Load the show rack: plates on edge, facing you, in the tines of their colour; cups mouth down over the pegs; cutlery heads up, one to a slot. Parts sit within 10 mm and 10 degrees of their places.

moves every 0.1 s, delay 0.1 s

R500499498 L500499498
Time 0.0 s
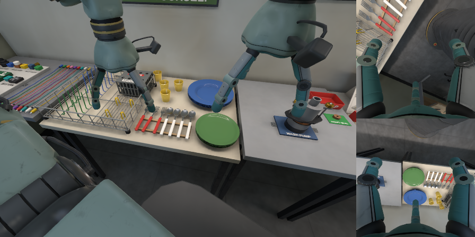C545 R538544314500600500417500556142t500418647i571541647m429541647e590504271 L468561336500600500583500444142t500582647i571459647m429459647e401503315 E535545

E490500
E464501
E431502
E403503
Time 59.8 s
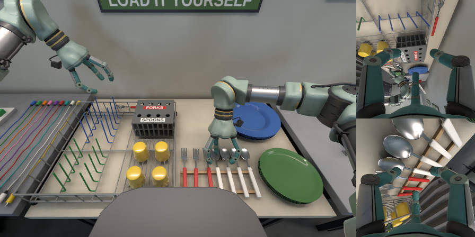C546 R539622323499588452501452412071t500457647i538521647m463522646e600557317 L430577374543590509458511590069t500542647i537479646m463479647e389549305 E500546

Rt500515496i495498501m504497501
Rt500515495i494497500m505496500
Rt500514495i494497500m506496500
Rt500512496i494496500m506497500
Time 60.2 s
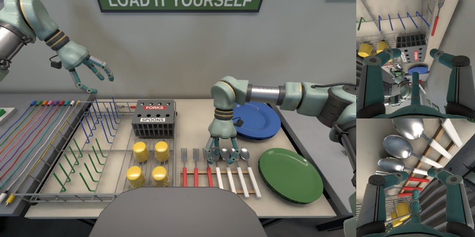C546 R539622323499588452501452412049t500475643i531518648m468518648e600557317 L430577374543590509458511590069t500542647i537479646m463479647e389549305 E500546

Rt500510497i494496500m506497500
Rt500509496i494496499m506497499
Rt500509496i494496499m506496499
Rt500509497i494497499m506496499
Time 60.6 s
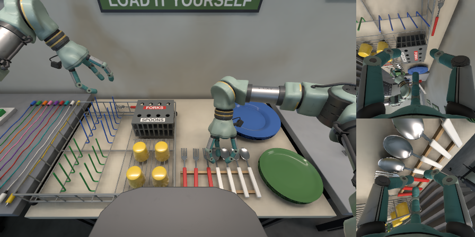C546 R539622323499588452501452412029t500489638i524514648m475515648e600557317 L430577374543590509458511590069t500542647i537479646m463479647e389549305 E500546

Rt500508497i495497499m506497499
Rt500508497
Rt500508496m503499500
R500505499t500508496 Lt500508500i507496500m493496500
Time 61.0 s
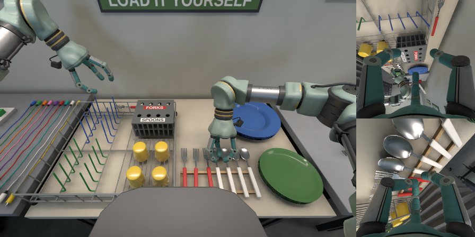C546 R539622323499588452501452412014t500500634i519511647m481511647e600557317 L430577374543590509458511590069t500542647i537479646m463479647e389549305 E500546

R499515499501500500500t500508496 Lt500517500i514492500m486492500
R499524499t500508496 Lt500519500i516491500m484491500
R499528499t500508495
R500526499t500510488
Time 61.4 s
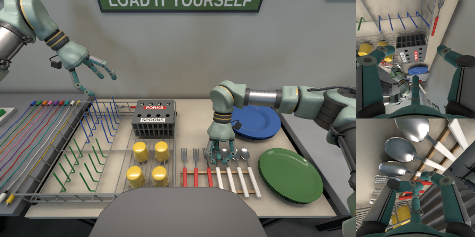C546 R539628323499588452501452412019t500510630i519510647m482511647e599559317 L430577374543590509458511590102t500560647i551471647m449471647e389549305 E500546

R500521499t500509492
R501514499t500508492
Rt500505495
hold
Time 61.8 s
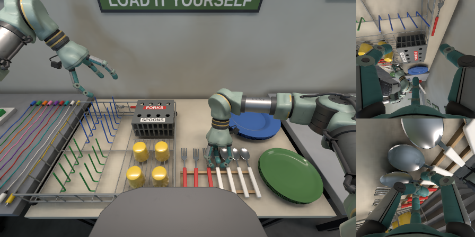C546 R539634323499588453501453412026t500521618i519510647m482511647e598564317 L430577374543590509458511590109t500563647i554469647m446469647e389549305 E500546

Rt500501498
Rt500501498
Rt500501498
Rt500501498i496498501m503498501
Rt500501498i494497499m506496498
Rt500500498i494496498m507496497
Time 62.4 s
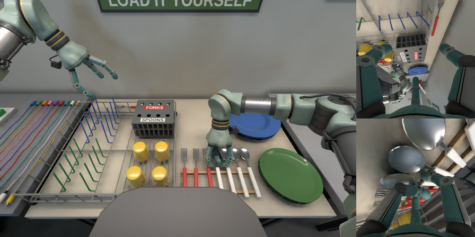C546 R539635323499588453501453412028t500524614i518510647m482511647e598564317 L430577374543590509458511590109t500563647i554469647m446469647e389549305 E500546

Rt500500498i493496497m507495497
Rt500501497i493496497m506496497
Rt500501497i494497498m506497498
Rt500501499i494497498m506497498
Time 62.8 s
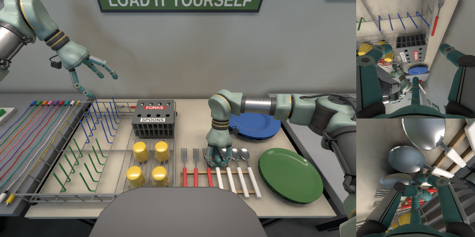C546 R539635323499588453501453412016t500525611i510506645m490505644e598564317 L430577374543590509458511590109t500563647i554469647m446469647e389549305 E500546

Ri493498497
Rt500500499
Rt500499499m506499497
hold
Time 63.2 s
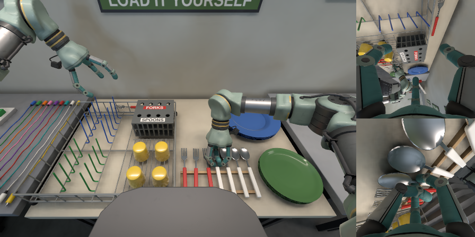C546 R539635323499588453501453412014t500525610i509504644m491503645e598564317 L430577374543590509458511590109t500563647i554469647m446469647e389549305 E500546

Rt500499499
hold
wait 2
R500494499501499500500
R500488499502498501500
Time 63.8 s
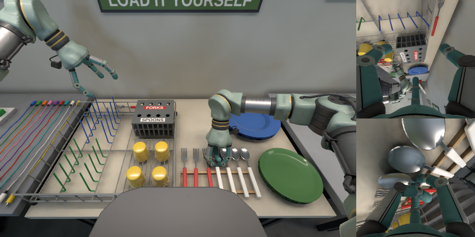C546 R539635323499588453501453412013t500524608i509504644m491503644e598564317 L430577374543590509458511590109t500563647i554469647m446469647e389549305 E500546

R501474500505496503500
R501460502508493505500
R499444505513489508500
R495434509518484511500 L500498498
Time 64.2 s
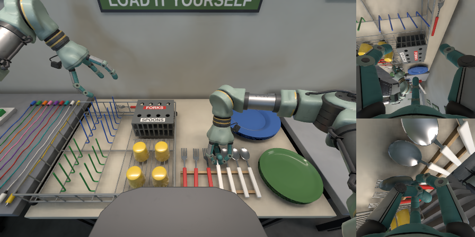C546 R539629323499590457506457410013t500524608i509504644m491503644e600560316 L430577374543590509458511590109t500563647i554469647m446469647e389549305 E500546

R489429513523480512500
R482429517527476512500
R473434520529474512500
R465441523529472513500
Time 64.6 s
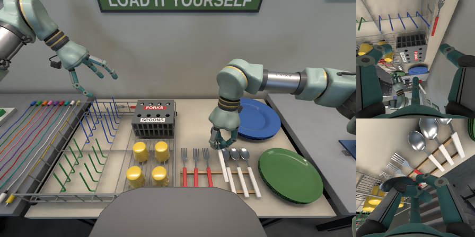C546 R535607328494597478529481406013t500524608i509504644m491503644e604546314 L430577374543590509458511590109t500563647i554469647m446469647e389549305 E500546

R457449525528471514500
R451456527527470515500
R446463528524470518500
R442469529522469521500
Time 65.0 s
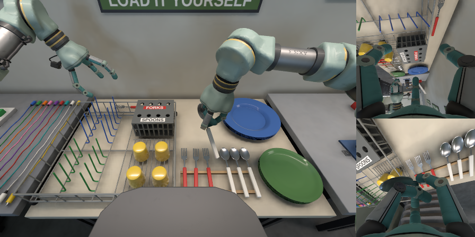C546 R525592336484599503554511417013t500524608i509504644m491503644e601537315 L429577374543590509458511590109t500563647i554469647m446469647e389549305 E500546

R439474530518470524500
R437478531516470527500
R435482532514471529500
R433486532513472530500
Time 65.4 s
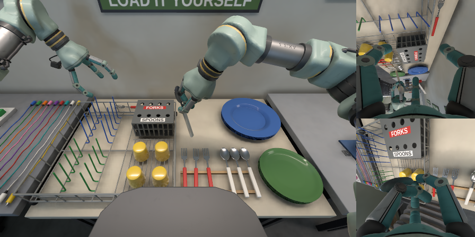C546 R502581347454588515573546449013t500524608i509504644m491503644e595542319 L430577374543590509458511590109t500563647i554469647m446469647e389549305 E500546

R431491532513474530500
R431495532513476529500
R436499529513480526500
R444503525512483522500
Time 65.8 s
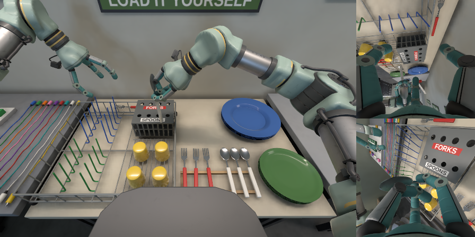C546 R479577357426567507564574479013t500524608i509504644m491503644e584556324 L430577374543590509458511590109t500563647i554469647m446469647e389549305 E500546

R458504519510488516500
R472504512507492511500
R485502506
hold
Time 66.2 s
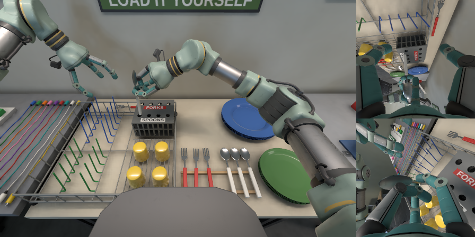C546 R463578364413550500550587498013t500524608i509504644m491503644e570566326 L430577374543590509458511590109t500563647i554469647m446469647e389549305 E500546

R499499499501500501500
R501499498501500501500
R501499498
hold
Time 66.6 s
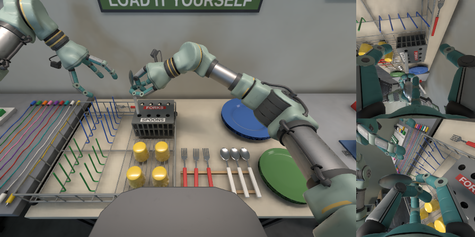C546 R461578365412547500547588500013t500524608i509504644m491503644e568568326 L430577374543590509458511590109t500563647i554469647m446469647e389549305 E500546

hold
R501500499
R502501499
R502504499
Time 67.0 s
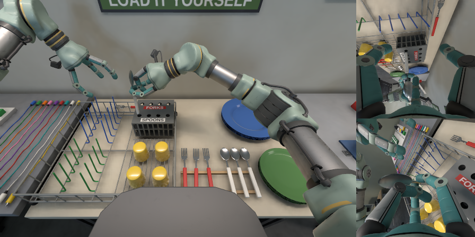C546 R461578365412547500547588500013t500524608i509504644m491503644e569568326 L430577374543590509458511590109t500563647i554469647m446469647e389549305 E500546

R503505499
R502506499
R502505499
R501505498
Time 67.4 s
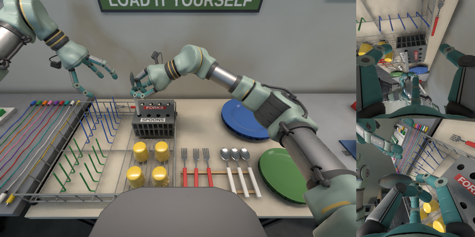C546 R461580365412547500547588500013t500524608i509504644m491503644e569569325 L430577374543590509458511590109t500563647i554469647m446469647e389549305 E500546

R501504498
R501504498
R501504499
hold
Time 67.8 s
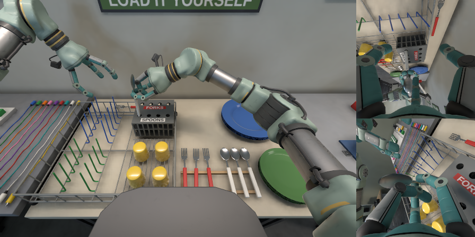C546 R461582365412547500547588500013t500524608i509504644m491503644e569570325 L430577374543590509458511590109t500563647i554469647m446469647e389549305 E500546

hold
hold
R501499498
hold
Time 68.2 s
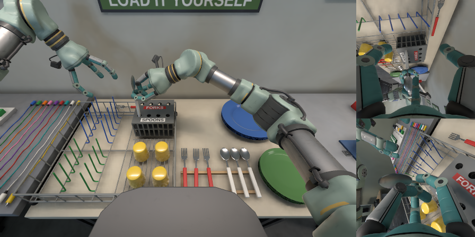C546 R461583366412547500547588500013t500524608i509504644m491503644e569571325 L430577374543590509458511590109t500563647i554469647m446469647e389549305 E500546

hold
hold
hold
hold
R502498498
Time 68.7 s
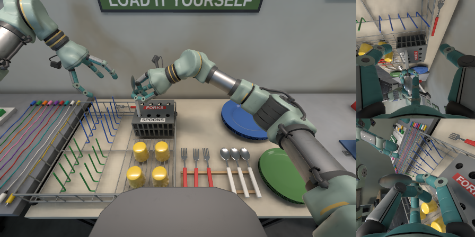C546 R461583365412547500547588500013t500524608i509504644m491503644e569571325 L430577374543590509458511590109t500563647i554469647m446469647e389549305 E500546

hold
hold
hold
hold
R500506499500500499500
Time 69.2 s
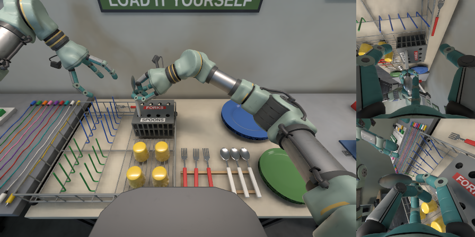C546 R461583365412547500547588500013t500524608i509504644m491503644e569571325 L430577374543590509458511590109t500563647i554469647m446469647e389549305 E500546

R500515499
R498526498501500497500
R497534498502500496500
R497536498
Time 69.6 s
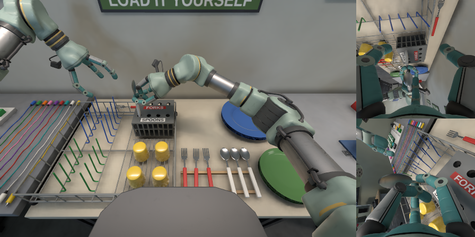C546 R461589365413549500549587500013t500524608i509504644m491503644e569573325 L430577374543590509458511590109t500563647i554469647m446469647e389549305 E500546

R499536498501500498500
R500528498
R501520499
hold
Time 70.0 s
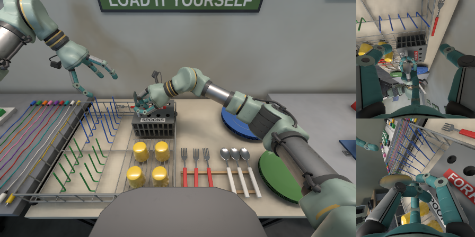C546 R460600365414551500551586501013t500524608i509504644m491503644e568578323 L430577374543590509458511590109t500563647i554469647m446469647e389549305 E500546

R501504499
R501500498
hold
hold
hold
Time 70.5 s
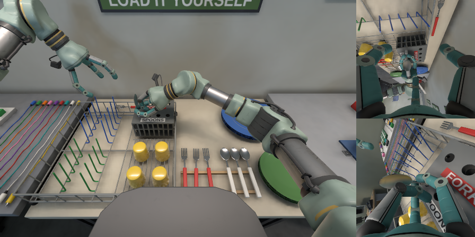C546 R460602365414551500551586501013t500524608i509504644m491503644e567580323 L430577374543590509458511590109t500563647i554469647m446469647e389549305 E500546

Rt500501498i504502500m496502500
Rt500501499
hold
Rt500500501i503502499m497502499
Ri504503501m496504501
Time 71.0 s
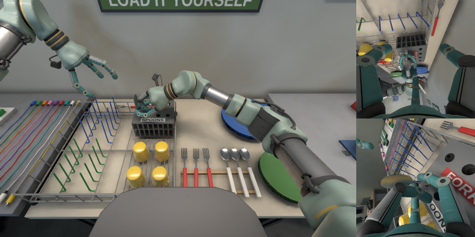C546 R460602365414551500551586501019t500525607i512506644m488505644e567580323 L430577374543590509458511590109t500563647i554469647m446469647e389549305 E500546

Rt500499499i503503502m497503502
Ri501501502m499502502
Ri500501502
Rt500500498m501500501
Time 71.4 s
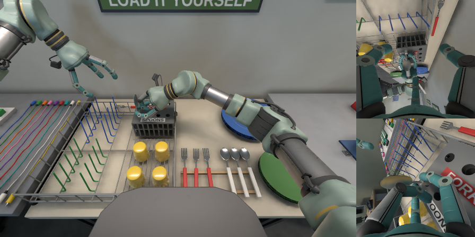C546 R460602365414551500551586501024t500524606i516508646m484508646e567580323 L430577374543590509458511590109t500563647i554469647m446469647e389549305 E500546

Rt500500499
hold
Rt500500501
Rt500501502
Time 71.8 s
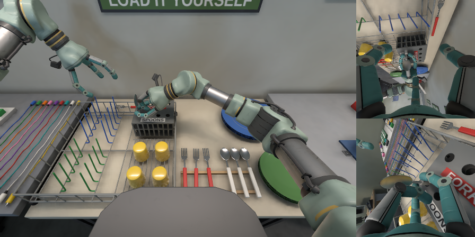C546 R460602365414551500551586501024t500524605i515509647m485508647e567580323 L430577374543590509458511590109t500563647i554469647m446469647e389549305 E500546

hold
Rt500501502
Rt500500503
Rt500500503
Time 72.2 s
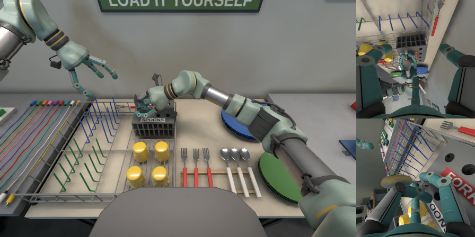C546 R460602365414551500551586501024t500525607i515509647m485508647e567580323 L430577374543590509458511590109t500563647i554469647m446469647e389549305 E500546

Rt500500503
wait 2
Rt500500499
hold
R508494498499501499500
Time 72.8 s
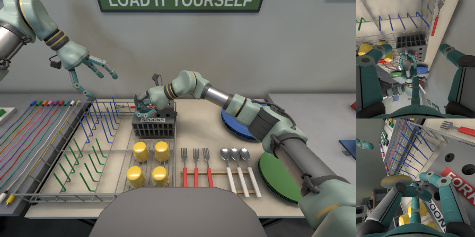C546 R460602365414551500551586501024t500525611i515509647m485508647e567580323 L430577374543590509458511590109t500563647i554469647m446469647e389549305 E500546

R521487498498502498500t500500501
R536483495494507494500t500500501
R547484490488513488500
R551490483482518482500
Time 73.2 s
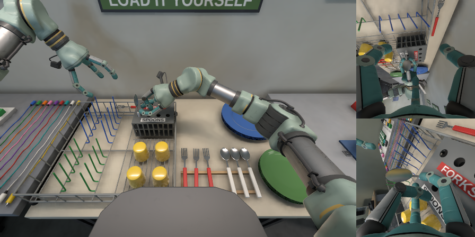C546 R467599365416554502554584496024t500525611i515509647m485508647e572577323 L430577374543590509458511590109t500563647i554469647m446469647e389549305 E500546

R552496477478520479500t500500499
R549503473476522477500
R547507471475522476500
R545510470475523475500t500500501
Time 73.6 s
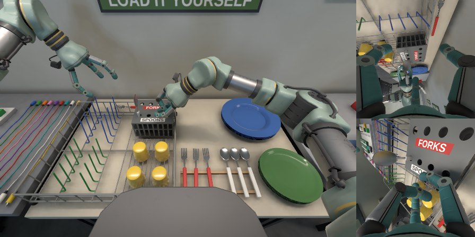C546 R483599358431573504567565464024t500526610i515509647m485508647e584566322 L430577374543590509458511590109t500563647i554469647m446469647e389549305 E500546

R543511469476523475500
R542512469476523475500
R540513469477523475500
R539514469478524475500t500500499
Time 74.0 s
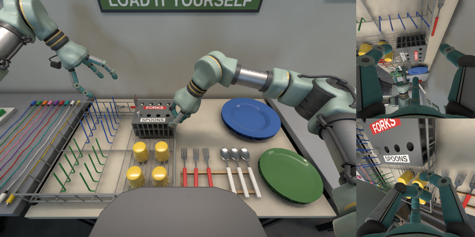C546 R498603348454589497567532433024t500525612i515509647m485508647e589556322 L429577374543590509458511590109t500563647i554469647m446469647e389549305 E500546

R539515469478525475500
R539516469479525476500
R539516468479525476500
R540518467479526477500t500500501
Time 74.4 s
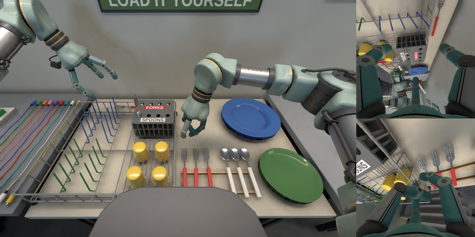C546 R511609338477596483550497413024t500526610i515509647m485508647e590551322 L430577374543590509458511590109t500563647i554469647m446469647e389549305 E500546

R540519466479526477500
R540524467479525477500
R537530470479523478500t500500499
R529529477483518482500
